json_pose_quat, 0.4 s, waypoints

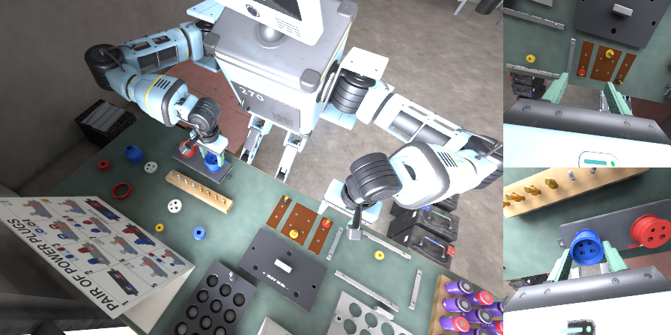R 345 -65 72, 0 0 -100, -1 -100 0, 57. L 377 360 174, -1 -1 -100, 1 -100 1, 68. Base. Camera 686 270 754, -47 -25 -85, -51 86 3
{"right": {"position": [0.345, -0.065, 0.072], "rotation": [0.001, -1.000, 0.005, 0.000], "gripper": 0.057}, "left": {"position": [0.377, 0.360, 0.174], "rotation": [0.006, 1.000, 0.003, -0.003], "gripper": 0.068}, "base": [0.000, 0.000, 0.000]}

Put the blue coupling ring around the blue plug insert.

{"right": {"position": [0.345, -0.065, 0.063], "gripper": 0.047}}
